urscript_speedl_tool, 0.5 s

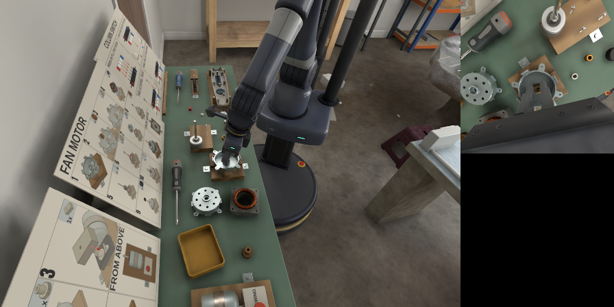R 17 596 519, -20 98 4, 15 -1 99, 15. Base. Camera 652, 4 75 67, 100 -5 0

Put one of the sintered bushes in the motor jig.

speedl(in_tool([-0.006, -0.001, -0.003, 0.01, 0.67, 0.00]), a=5)
rq_move(227)
set_base([0.000, 0.000, 0.000])
